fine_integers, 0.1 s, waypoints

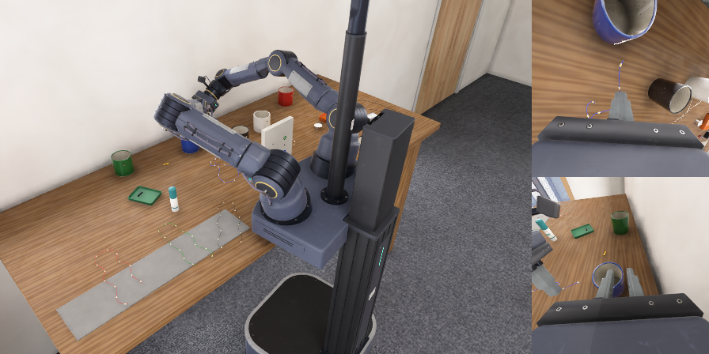R 694 -60 119, 14 84 -52, 99 -17 0, 23. L 538 -24 66, 8 -37 -92, 1 -93 37, 0. Base. Camera -504 991 1011, 48 -63 -61, -79 -61 1
69446,-5983,11863,-17613,-14804,-9810,2300,53800,-2431,6616,27561,354,1100,0,0,0,0

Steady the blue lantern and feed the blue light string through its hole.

69701,-3880,9710,-18971,-13578,-10544,2300,55215,-2040,6014,27579,345,997,0,27,56,0
